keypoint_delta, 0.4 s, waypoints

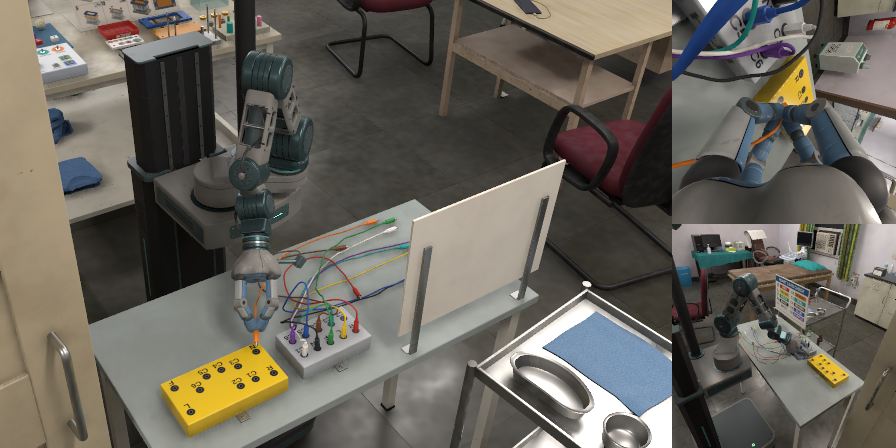R -112 1207 1250, 7 65 -76, -67 -54 -51, 1, tips 0 -11 157, 7 0 155, 0 9 156, -14 0 157. Base. Camera 1289, 3 60 80, 100 -5 0

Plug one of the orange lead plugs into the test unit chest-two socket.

R500499499496498497502503502t500508496i493500496m500490495r514500493 B500500500
